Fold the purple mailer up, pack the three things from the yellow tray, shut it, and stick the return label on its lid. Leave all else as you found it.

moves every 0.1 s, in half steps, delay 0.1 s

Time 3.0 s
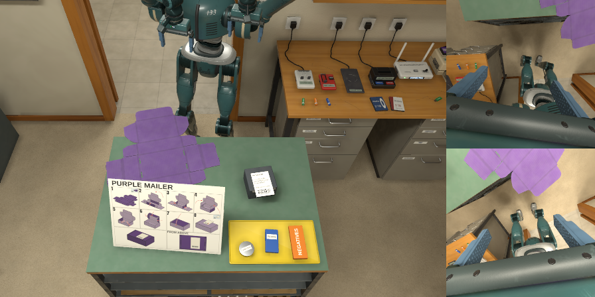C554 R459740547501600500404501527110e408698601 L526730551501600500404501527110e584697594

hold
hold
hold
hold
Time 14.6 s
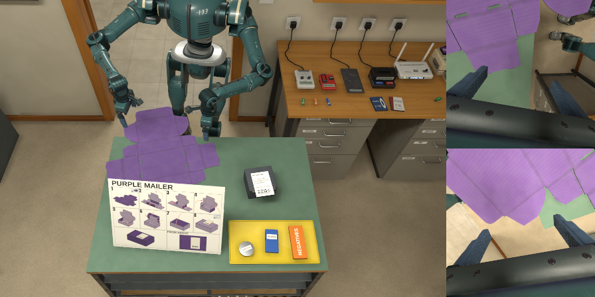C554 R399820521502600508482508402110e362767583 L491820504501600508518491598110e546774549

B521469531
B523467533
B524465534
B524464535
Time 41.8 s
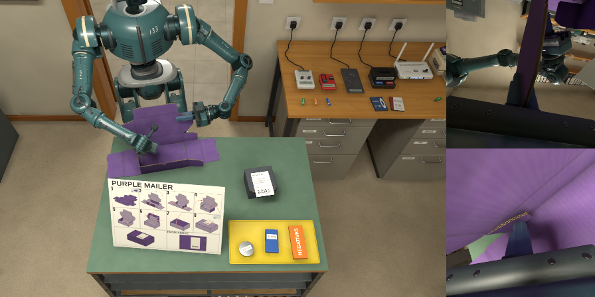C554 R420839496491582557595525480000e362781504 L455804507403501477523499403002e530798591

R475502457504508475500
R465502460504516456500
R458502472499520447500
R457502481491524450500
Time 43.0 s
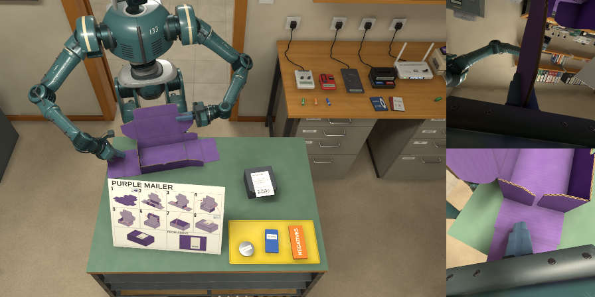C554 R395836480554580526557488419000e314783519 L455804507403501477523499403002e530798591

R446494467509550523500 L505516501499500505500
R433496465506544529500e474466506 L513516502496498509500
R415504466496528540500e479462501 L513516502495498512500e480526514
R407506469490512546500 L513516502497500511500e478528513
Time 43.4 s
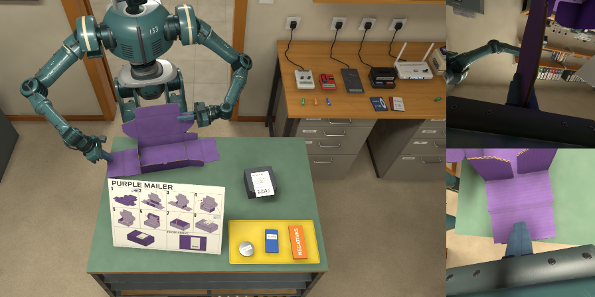C554 R382835473544589511526499404000e307778521 L456804508403497476524498403003e529799592

R439506480493504532500 Le482522508
R480504493 L508518502
hold
hold
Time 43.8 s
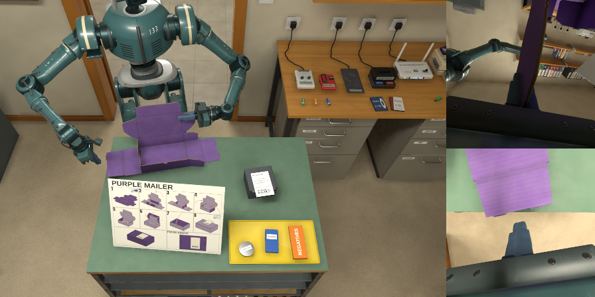C554 R371836470527596506523500403000e305773521 L457804508403494477523498403003e527801593

hold
hold
R503500498
R506500499
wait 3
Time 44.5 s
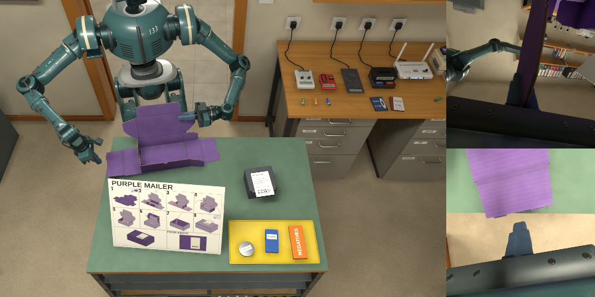C554 R372836470527596506524500403000e306773521 L457804508403494477523498403002e527801593

R499524498501500502500
R499546498500500504500
R503550498
R511538498
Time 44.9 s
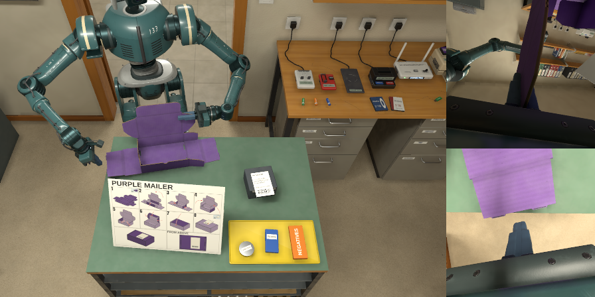C554 R371840471526596507524500403000e307775521 L457804508403494477523498403002e527801593

R514526501
R518518503
R521510504
R521504504
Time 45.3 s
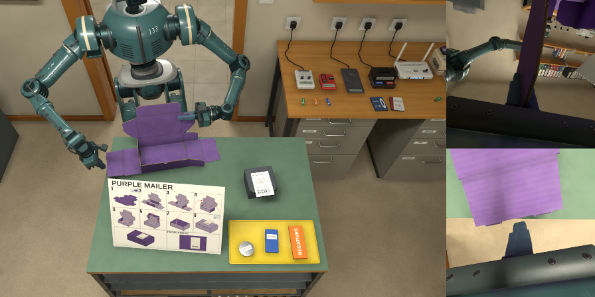C554 R374847471525596506524500403000e309778520 L457804508403494477523498403002e527801593

R517490502
R514476501 L504520500
R518466503 L499522498500500500500
R527464507 L494522497500500496500
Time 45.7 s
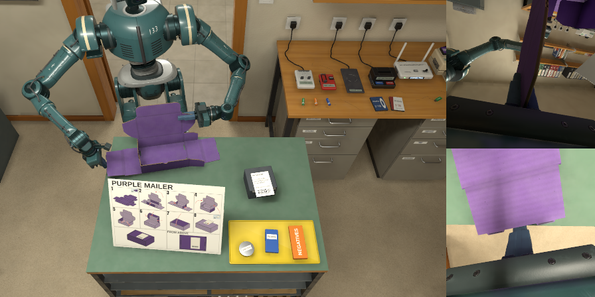C554 R377844472525597506523500403000e310778519 L457804508403494477523499403002e527801593

R536464509501498497500 L492520498501500495500
R542466508502500496500 L492520498501500495500
R544472507512510500500 L495518499500500496500
R543476502521524504500
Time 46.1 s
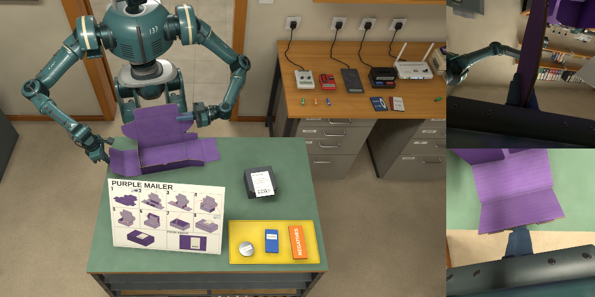C554 R382837473526596506523500403000e311776518 L455804507403499477523498403002e528801592

R537486504525536506500
R528498509526544508500
R523494512525546511500
R523482512525546511500e522490482
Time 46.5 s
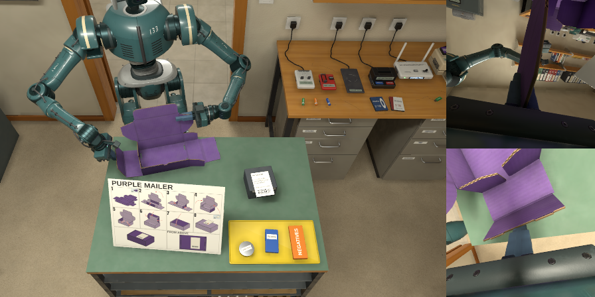C554 R389833474524596516498517401000e318777513 L455804507403499476524498403002e528801592

R529472513524548514500 L501518502500500500500
R535468516524548516510
R540472516523544519500
R541478515524544521523 L500518500
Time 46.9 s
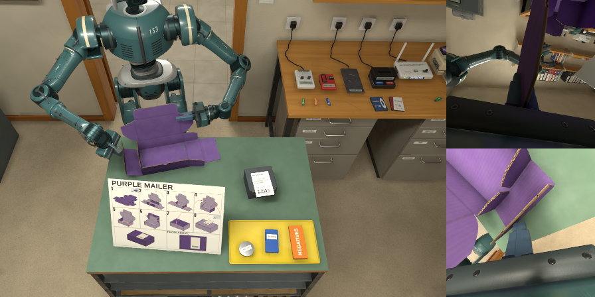C554 R395828478521595524462531413000e324775509 L455804507403499476524498403002e528801592

R543486514523544524500
R541494515521542525521
R539500514520540526500
R535504516520538526522
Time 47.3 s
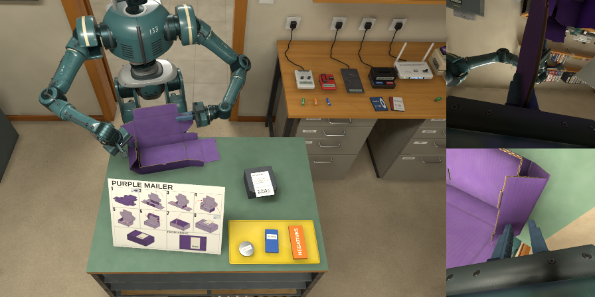C554 R404824481514593534431534436032e335774505 L455804507403500477523499403002e528801592

R529508518519538528500
R525512518517538529518
R523516519515536529500
R522522522515534529500
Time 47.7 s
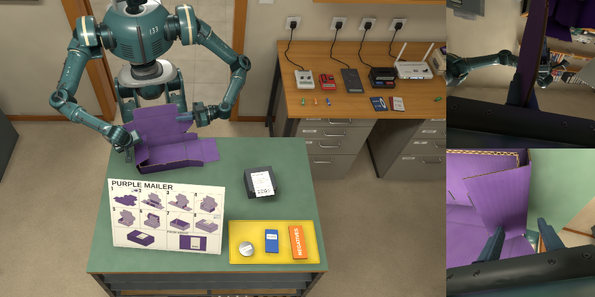C554 R411825485506590544410524463062e345775502 L455804507403500477523499403002e528801592

R518536519513520522500
R514550512512504512485
R508552505508498509500e536512502
R499548498505496513474
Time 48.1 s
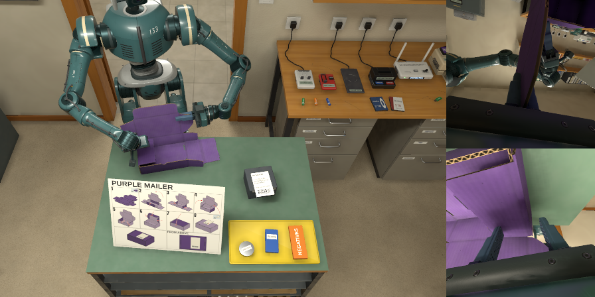C554 R415831489500585552403512480060e353778502 L455804507403500477523499403002e528801592

R490540494506494518500
R487534494506494518477
R489520497504496511500
R493510500503498505482
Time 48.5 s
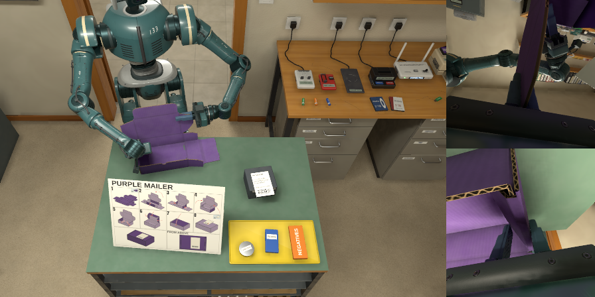C554 R413839489488582556403502477026e362779503 L455804507403500477523498403002e528801592

R493506500
R493506500502498503490
R493506500500498504490
R493506500500498504490
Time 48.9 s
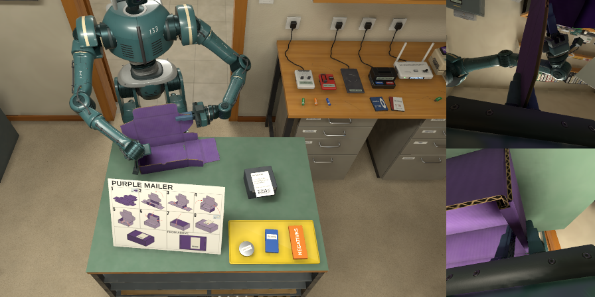C554 R412839488488581557403502477019e362779503 L455804507403500477523498403002e528801592

R493506500500496504491
hold
R495506499
hold
